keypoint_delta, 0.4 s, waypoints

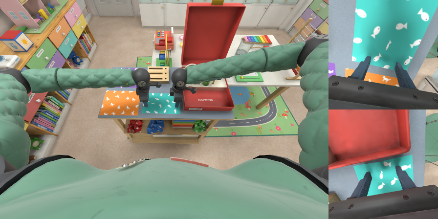R 78 668 435, 0 100 0, -1 0 -100, 60. L -112 668 437, 0 100 0, -1 0 -100, 60. Base. Head 0 60. Camera 1456, 0 87 49, 100 0 0

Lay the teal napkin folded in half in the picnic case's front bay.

R499501500501501500501501500 L500502500500500499500500499 B500500500
